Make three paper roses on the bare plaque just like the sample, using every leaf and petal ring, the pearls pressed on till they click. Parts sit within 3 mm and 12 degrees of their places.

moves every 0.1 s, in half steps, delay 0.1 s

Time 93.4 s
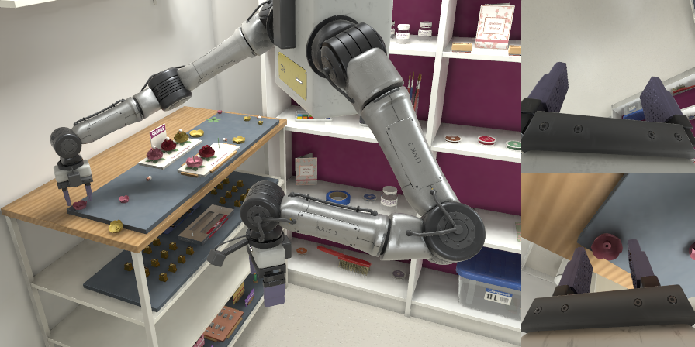C526 R359675569500600500591500541048e429604603 L495659446500600500474500597094e575623433

R500502500
R498506504
R497512505
R499518502
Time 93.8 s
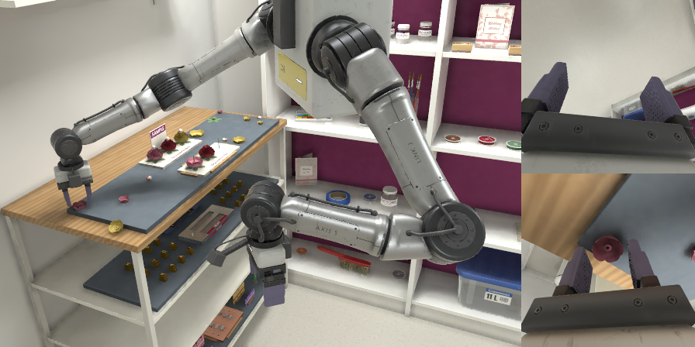C526 R359676569500600500591500541048e429604603 L495659446500600500474500597094e575623433

R500520500
R500514500
hold
hold
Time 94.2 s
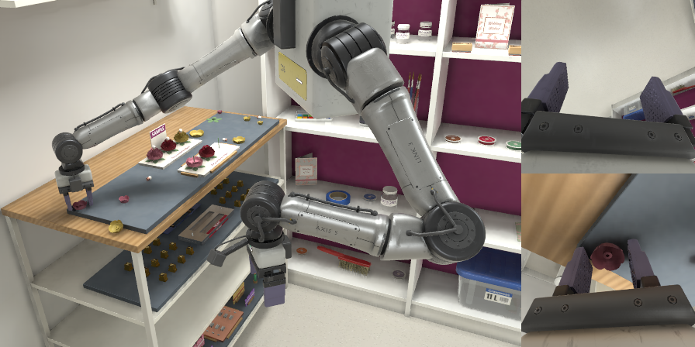C526 R359679569500600500591500541048e430605600 L495659446500600500474500597094e575623433

R500500500500500500497
R500500500500500500496
hold
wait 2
R500500500500500500497
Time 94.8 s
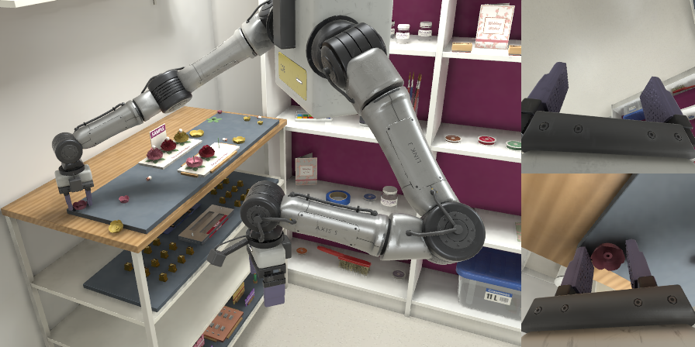C526 R359679569500600500591500541044e430605600 L495659446500600500474500597094e575623433

hold
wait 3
R500488500
R500472500
R503454504
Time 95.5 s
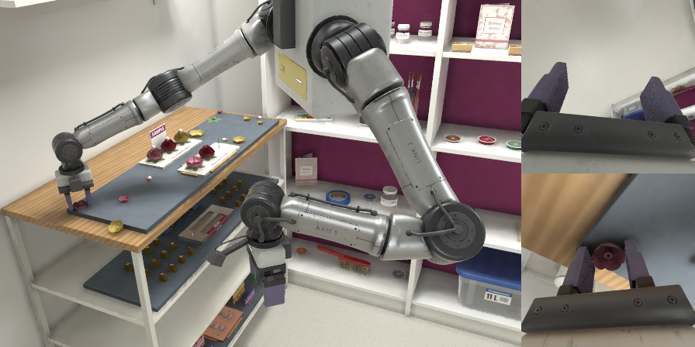C526 R359677569500600500591500541041e429604602 L495659446500600500474500597094e575623433

R507442508
R526434520500496500500e503492589
R547430535500494500500
R572444554500492500500
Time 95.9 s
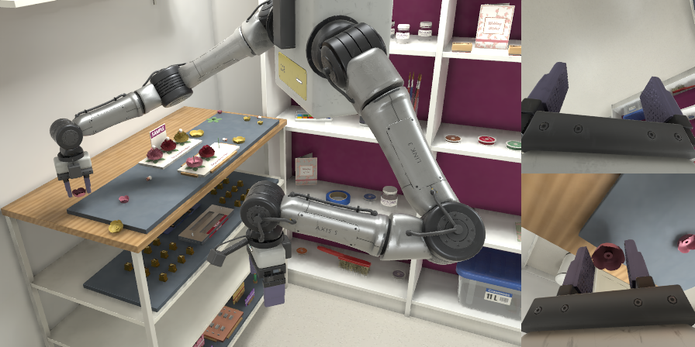C526 R363665572499600500590501543041e430603620 L495659446500600500474500597094e575623433

R585462563499492497500
R593480569499492497500
R593490569499492497500
R595500570499490497500
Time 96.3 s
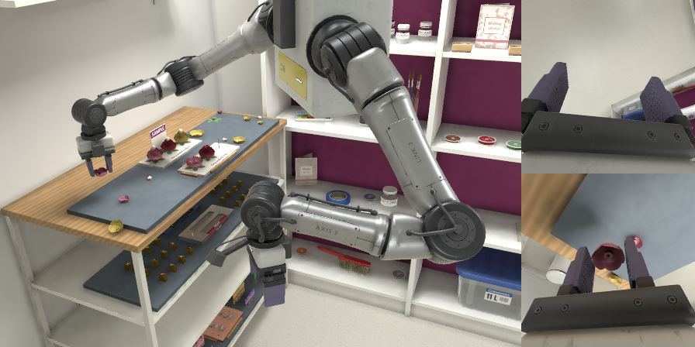C526 R380657584499600500588501548041e439604644 L495659446500600500474500597094e575623433

R597502571501490498500
R595502570500490500500
R594502572498492499500
R594502572498492499500
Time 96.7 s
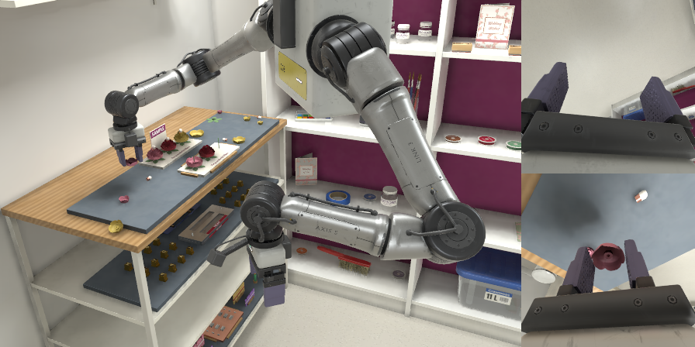C526 R397657597499600500585501553041e449602659 L495659446500600500474500597094e575623433

R595502570501490498500
R595502570501490498500
R593504569499492497500
R591504568499492497500
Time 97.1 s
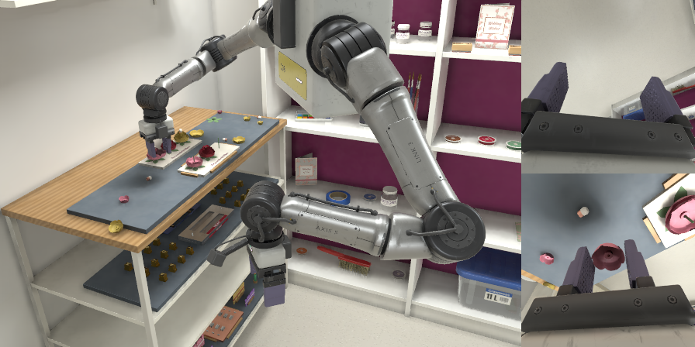C526 R419657613499600500581501559041e465591680 L495659446500600500474500597094e575623433

R587504563500492500500
R571506551500492500500
R552508539
R528506521
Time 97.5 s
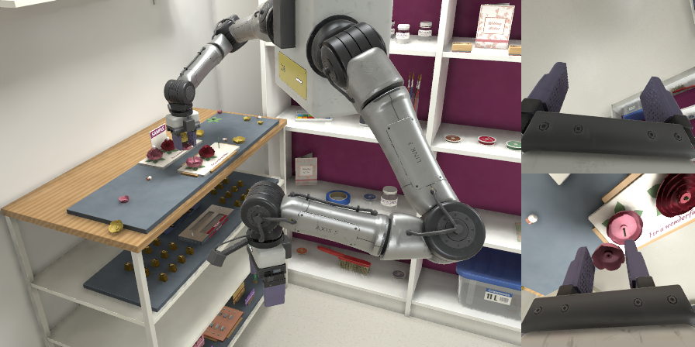C526 R435658625499600500577500563041e475579689 L495660446500600500474500597094e575623433

R510502507500498500500
hold
hold
R499522502
